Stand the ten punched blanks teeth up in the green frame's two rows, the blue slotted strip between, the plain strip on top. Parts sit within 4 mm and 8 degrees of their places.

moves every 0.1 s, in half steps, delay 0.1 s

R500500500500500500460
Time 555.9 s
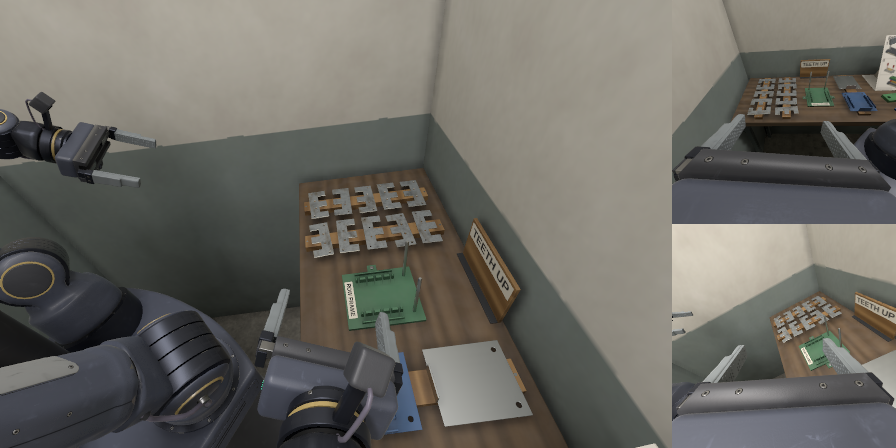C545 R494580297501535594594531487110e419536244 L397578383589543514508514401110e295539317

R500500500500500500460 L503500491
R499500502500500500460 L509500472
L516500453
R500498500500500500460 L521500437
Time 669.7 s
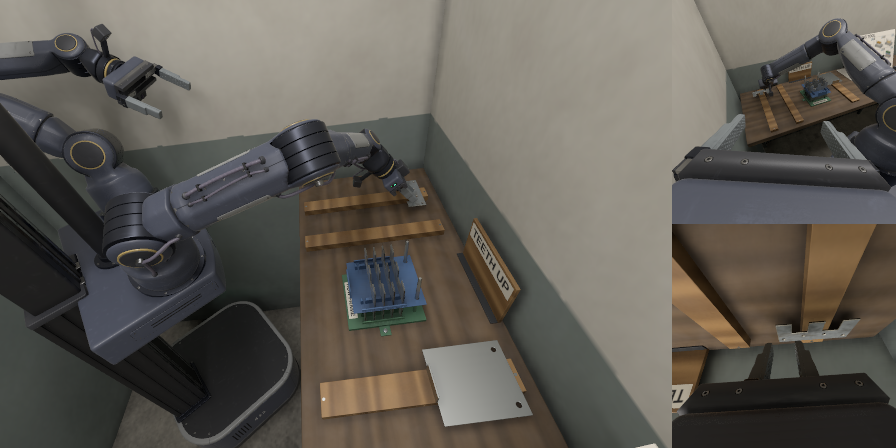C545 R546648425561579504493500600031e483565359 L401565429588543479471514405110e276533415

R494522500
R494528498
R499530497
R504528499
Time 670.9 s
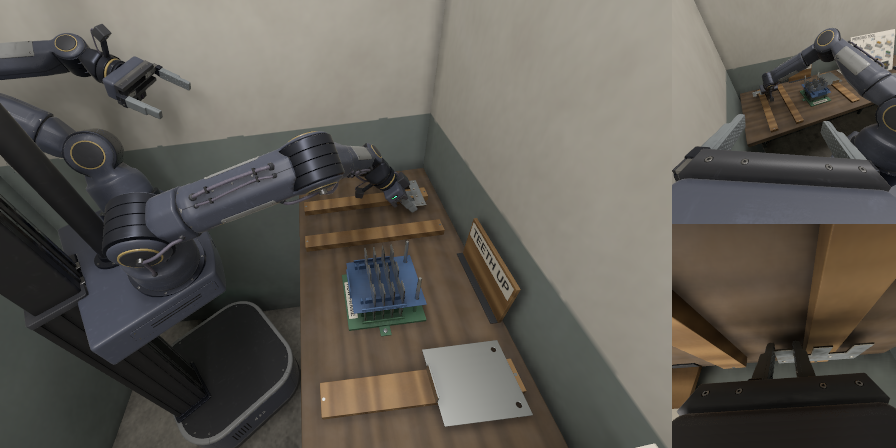C545 R547659426561579504493500600024e484572362 L401565429588543479471514405110e276533415

R496492499
R491482497
R480462496504504499500
R469440492511514497500
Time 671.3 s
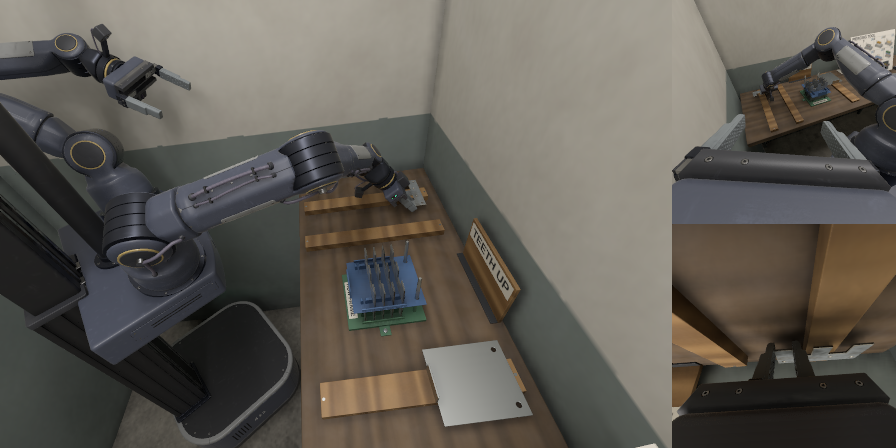C545 R546657425561579504493500600024e484569361 L401565429588543479471514405110e276533415

R456422486526532498500
R446414478545554498500e483438455
R442416466562570497500
R440422457571580496500
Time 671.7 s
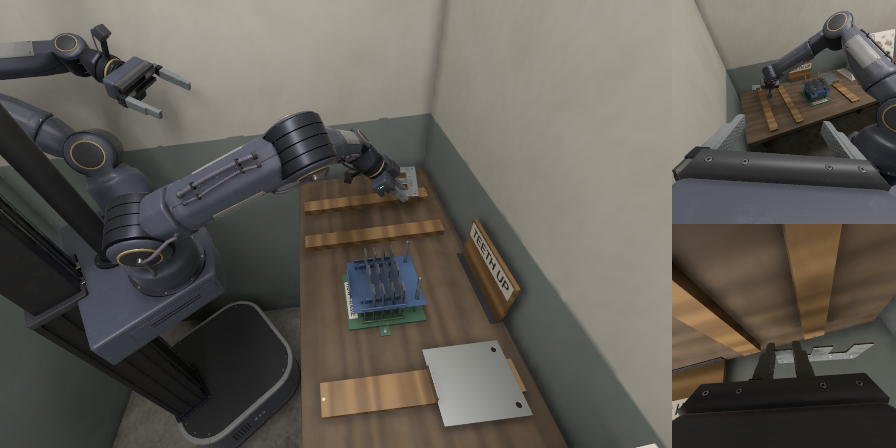C545 R537641422564577505520477595024e480556352 L401565429588543479471514405110e276533415

R441432449573582497500
R442440441574582499500e473454436
R442448434577582498500e469458429
R442458426577580498500e464460429
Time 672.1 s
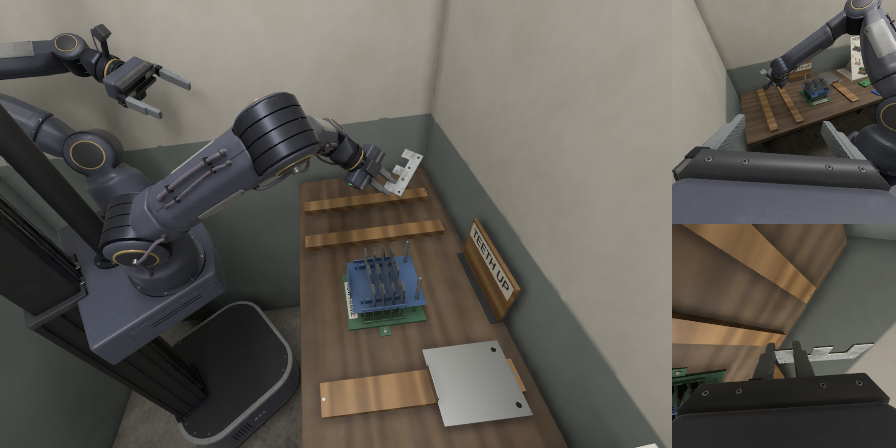C545 R525628411568573506563438547024e474545339 L401565429588543479471514405110e276533415

R442464420579580497500e459460427
R445472417581578497500e457464427
R448482414581576497500e454470428
R451490412580574499500e452476429
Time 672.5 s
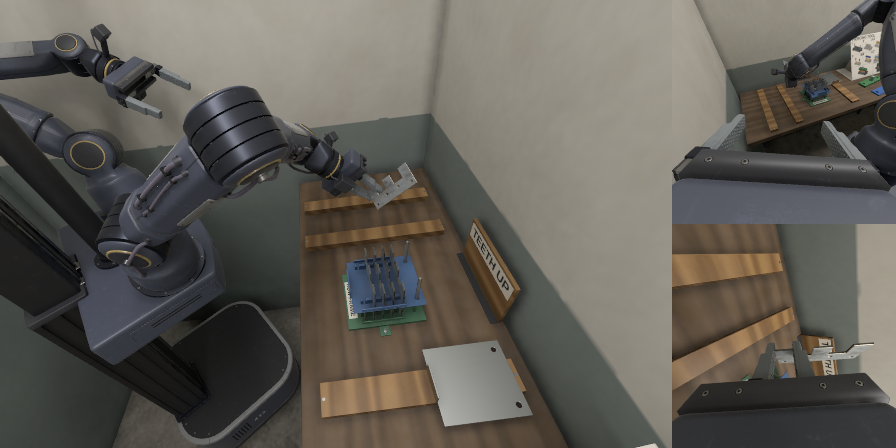C545 R514621395572569506567432469024e465537324 L401565428588543479471514405110e276533415

R452498408583574498500e452484427
R457506406585574498500e453494426
R464514406580566499500e455508424
R472524411568556499500e462518424
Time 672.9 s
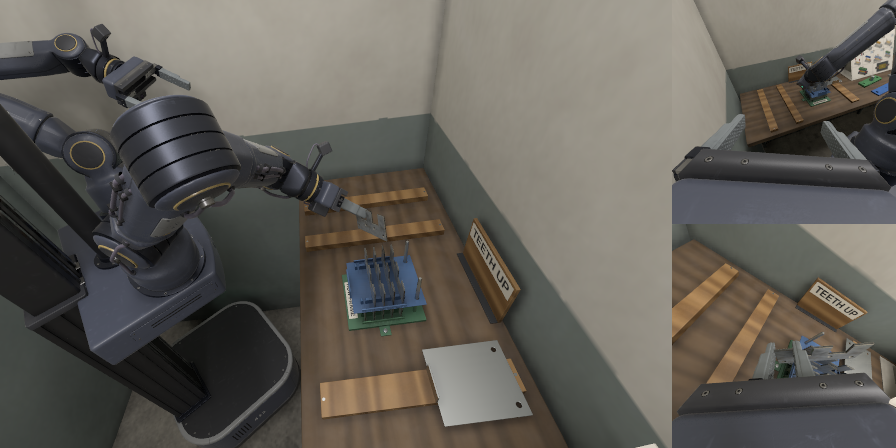C545 R505621376576564507534469411024e455536308 L401565428588543479471514405110e276533415

R485530425549540499500e478532434
R499534445530524499500e492540447
R509530465515512499500
R512524483504506499500
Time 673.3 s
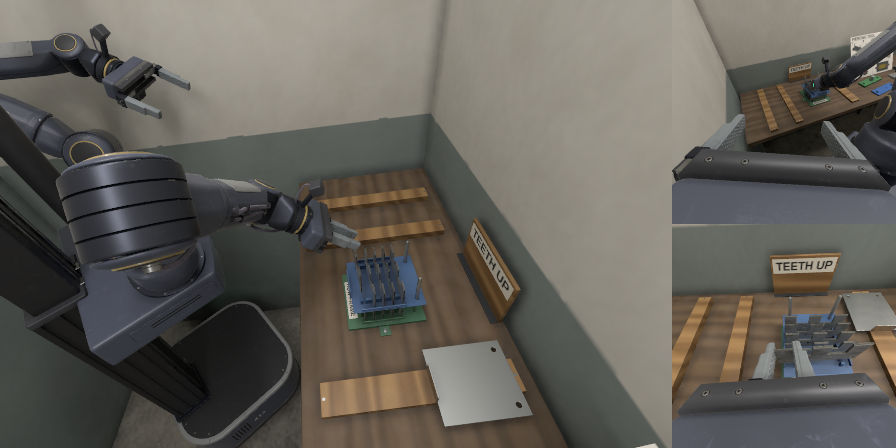C545 R503628362578562508510499401024e453543297 L401565428588543479471514405110e276533415

R510512495
R504504501
hold
hold
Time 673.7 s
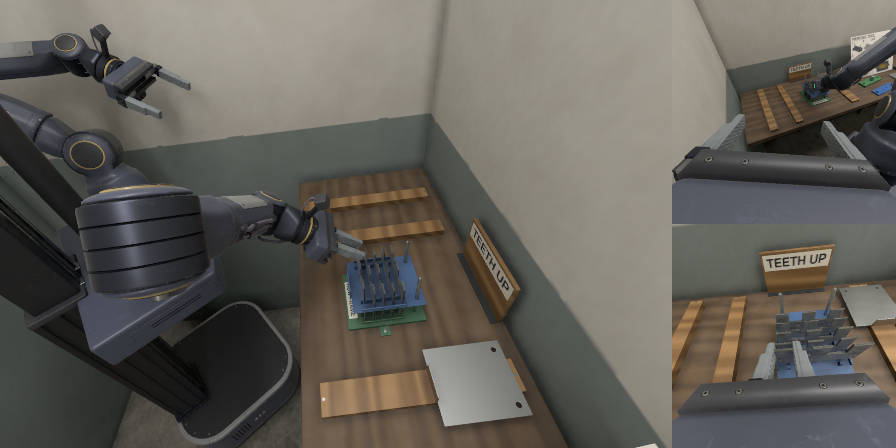C545 R504630361579562507509500400024e454545296 L401565428588543479471514405110e276533415

R498506499
R498514499
R499520502500498500500
R499520502
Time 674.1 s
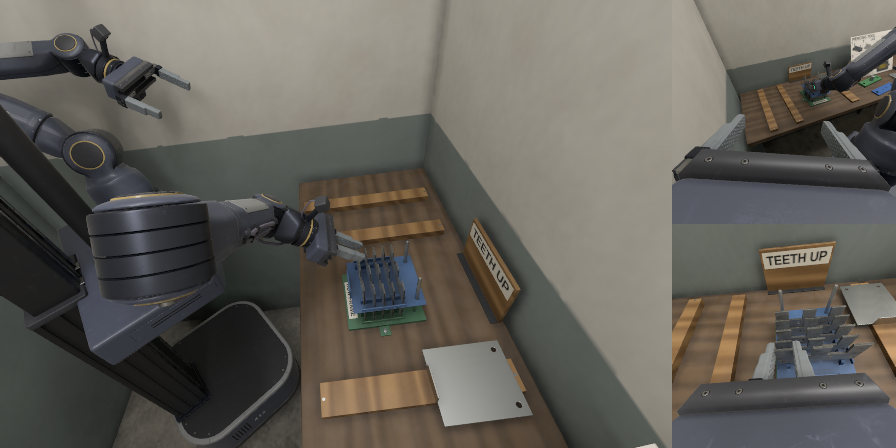C545 R504633361579562507509500400024e456549295 L401565428588543479471514405110e276533415

R498518499
R498514499
hold
hold
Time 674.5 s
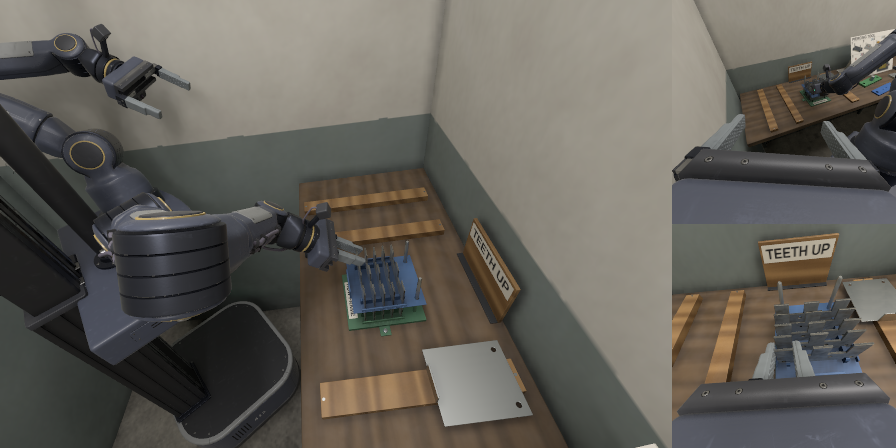C545 R504636361579561508509500400024e458553294 L401565428588543479471514405110e276533415

hold
hold
hold
hold
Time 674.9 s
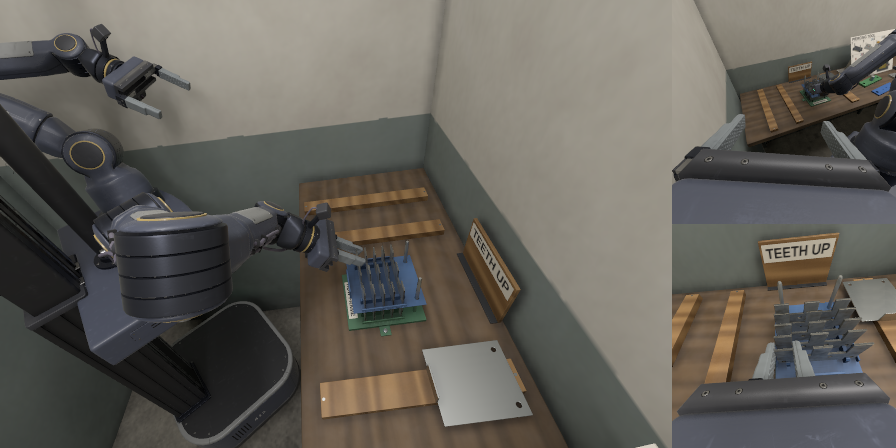C545 R504636361578562507509500400024e458552294 L401565428588543479471514405110e276533415

hold
hold
hold
hold
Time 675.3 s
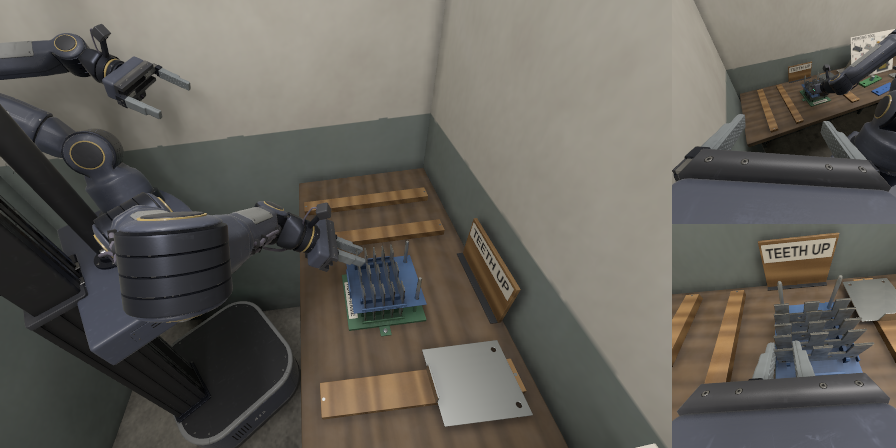C545 R504636361578562507509500400024e458552294 L401565428588543479471514405110e276533415

hold
hold
hold
hold
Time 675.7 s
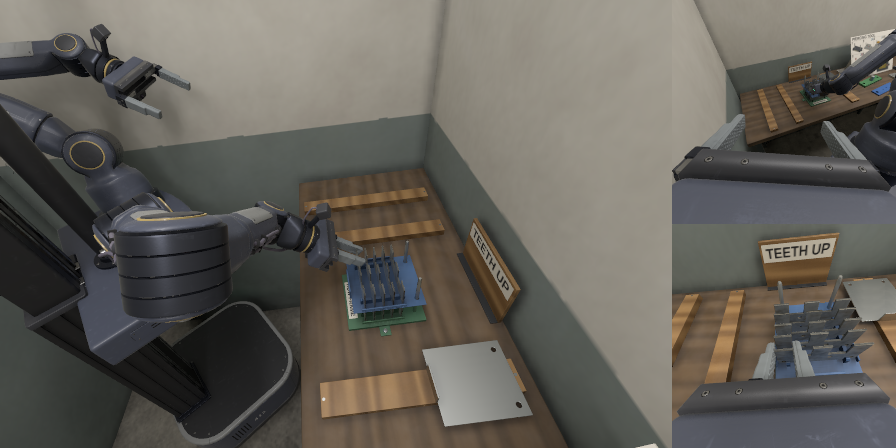C545 R504636361578562507509500400024e458552294 L401565428588543479471514405110e276533415

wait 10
R498500499500500500510
hold
hold
hold
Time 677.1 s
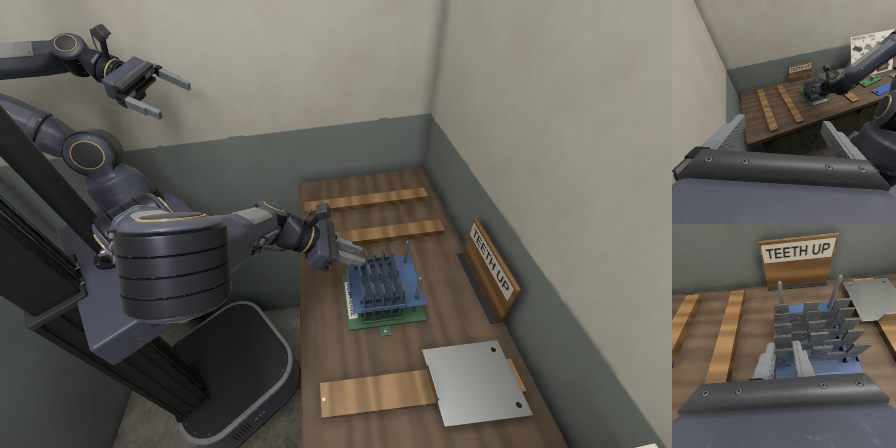C545 R504636360579561508510500400031e458553294 L401565428588543479471514405110e276533415

hold
R499498502
R496492501
R489482501
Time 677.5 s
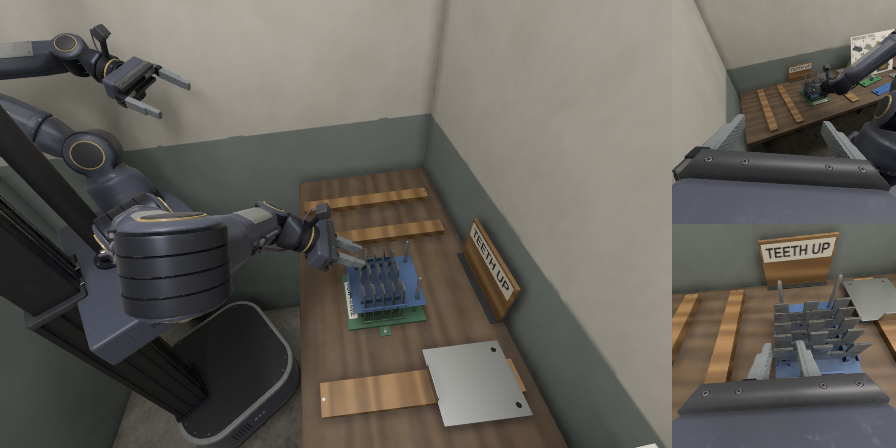C545 R504636361578562507509500400034e458552294 L401565428588543479471514405110e276533415

R482464492501502503500
R475448481503508505500
R483448456508518513490
R500462429513534523500e389394529
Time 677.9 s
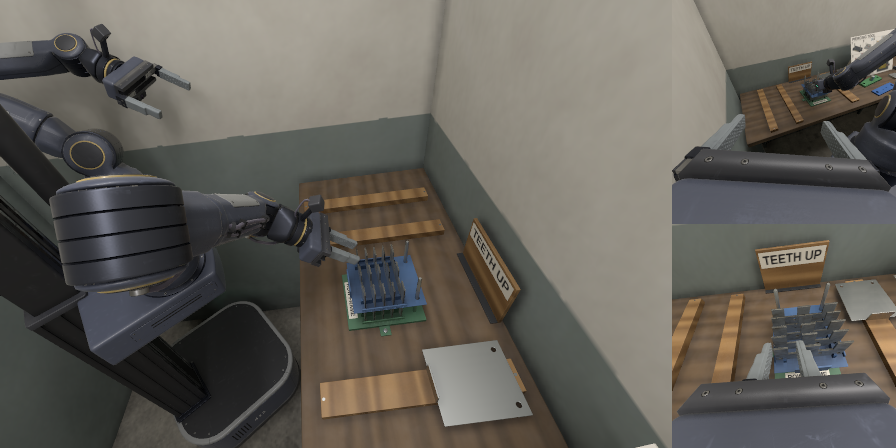C545 R500627356576565505503503400034e446537297 L401565428588543479471514405110e276533415

R526480401519554532500
R547498389522572535500
R565512380522586535500e513502504
R569524380517592533500e556552470
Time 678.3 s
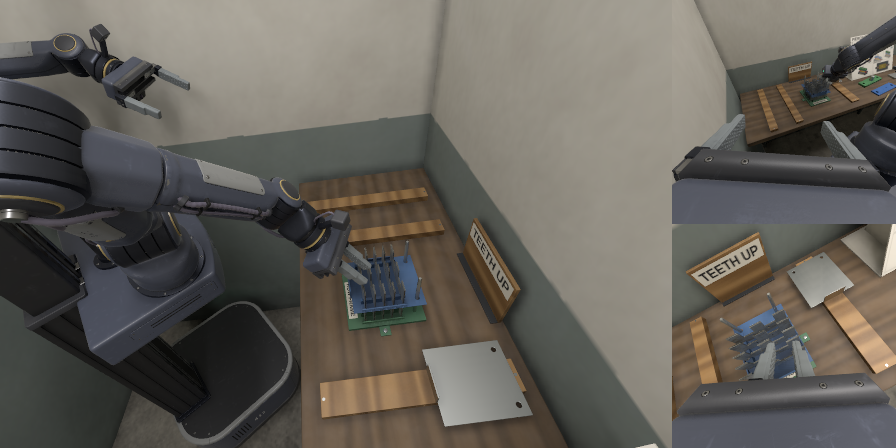C545 R509626334556581484456513411024e436526302 L401565429588543479471514405110e276533415

R568538377508598528500e584582462
R567546381499600523500e600596478
R562546394491592514500e601596495
R556544407485582508500e594594510
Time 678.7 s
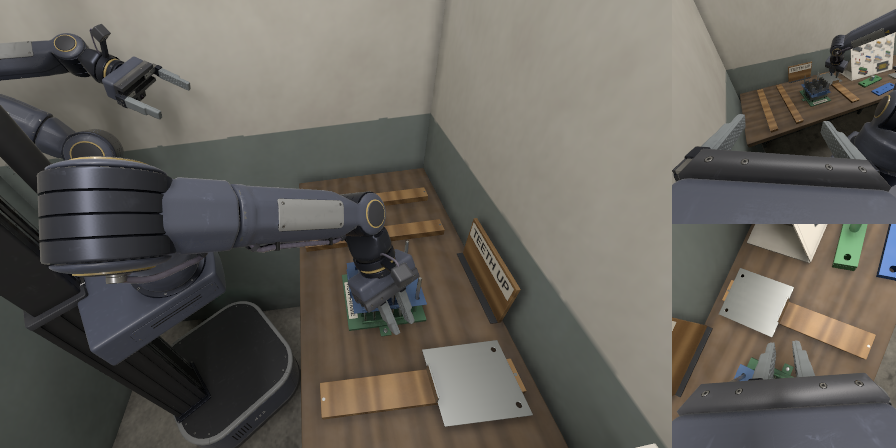C545 R524634310522588459409504459024e454544297 L401565428588543480471514405110e276533415

R546542423482564503500e577584515
R536540440485540499500
R526534460490520499500
R514526477
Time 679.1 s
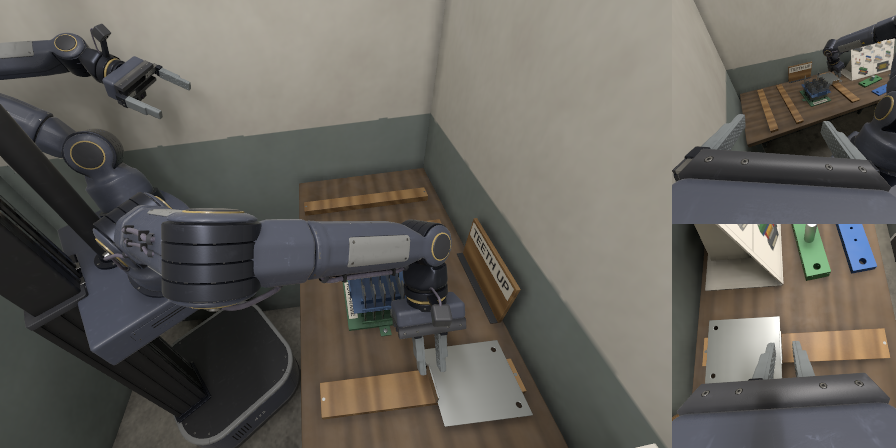C545 R532642298505585447401500490024e464556299 L401565428588543480471514405110e276533415

R505516491498502499500
hold
hold
hold
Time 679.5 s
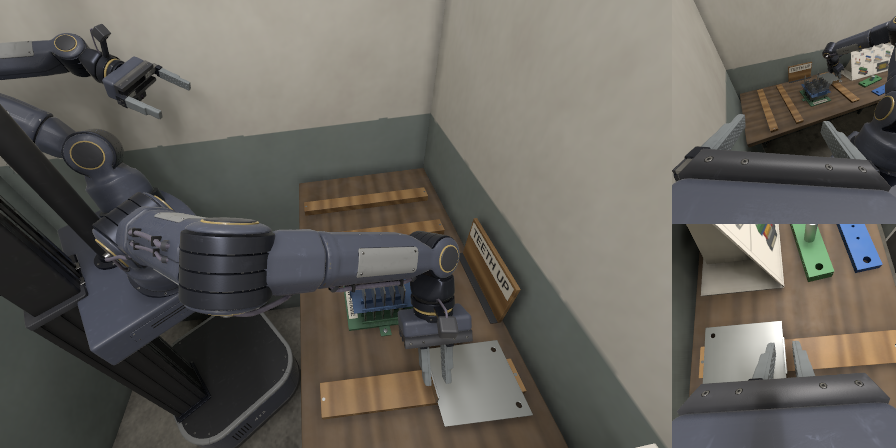C545 R533645296504584446400500492024e467560300 L401565428588543479471514405110e276533415

hold
R499508502
R499518502
R499526502500498500500
R499528502
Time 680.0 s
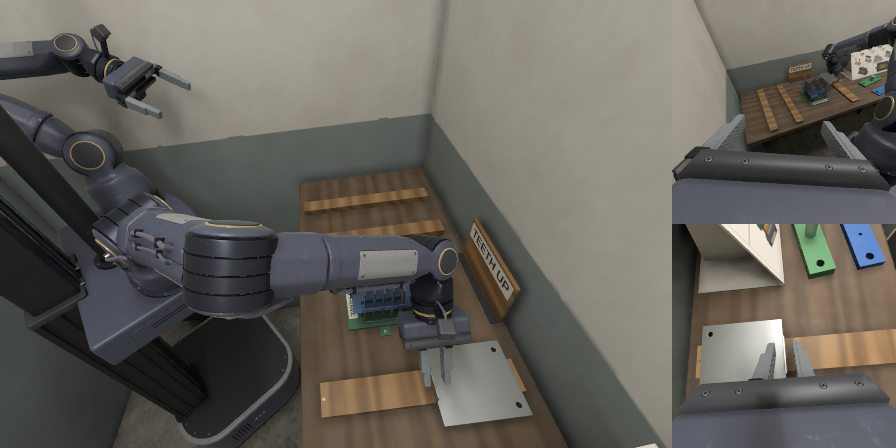C545 R533648296505584446400500491024e468562300 L401565428588543479471514405110e276533415

R497528501
R497526501
R497520501
R499516502
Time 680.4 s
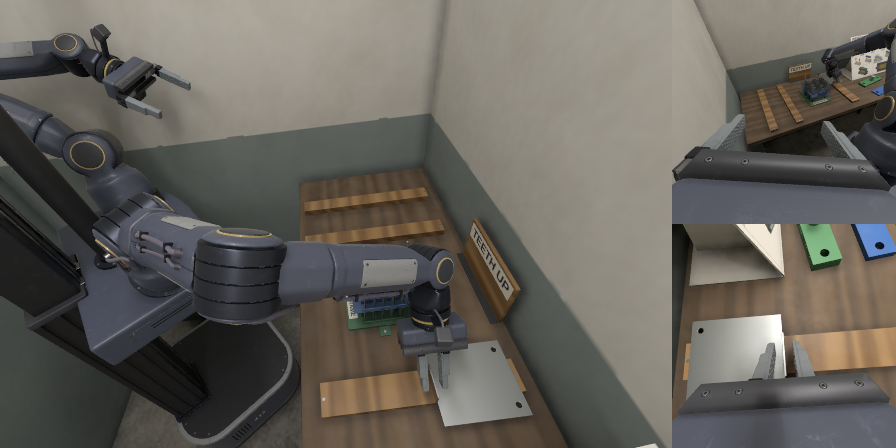C545 R533654296505584446400500491024e469565300 L401565428588543479471514405110e276533415

hold
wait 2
R497498501500500500476
hold
hold
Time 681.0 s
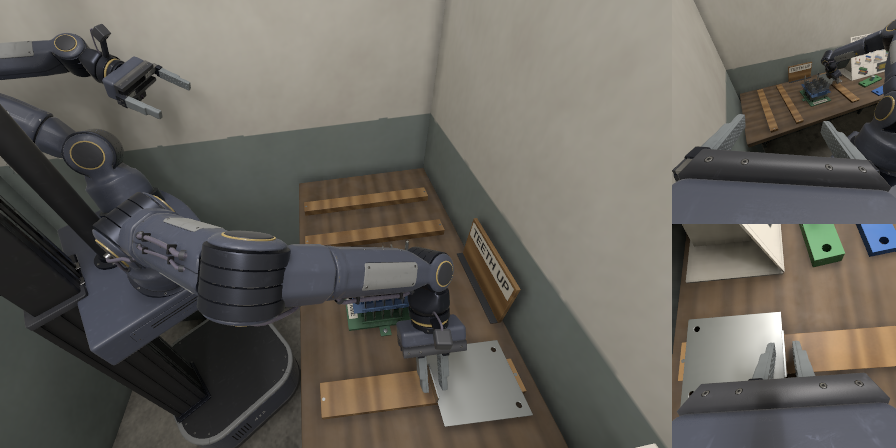C545 R533655296505584446400500491024e470566300 L401565428588543479471514405110e276533415

hold
hold
hold
hold
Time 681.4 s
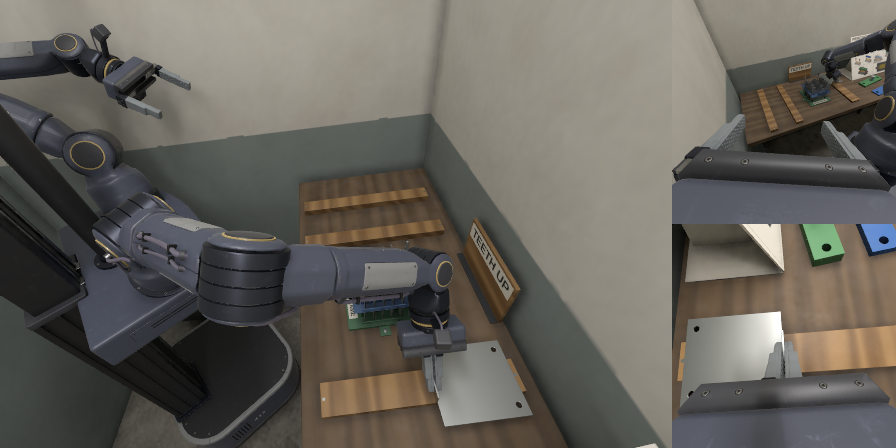C545 R533655296505584446400500491003e470566300 L401565428588543479471514405110e276533415

hold
R497494501
R497486503
R493468508
R489448513
R485428520499500496500
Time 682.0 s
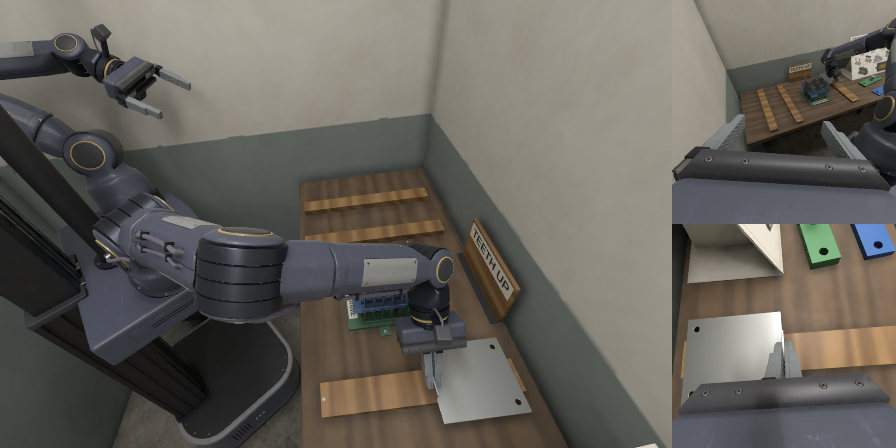C545 R532650298504584446400499491003e468562300 L401565428588543479471514405110e276533415

R478414529e474446502
R470406539
R464406547
R455410559
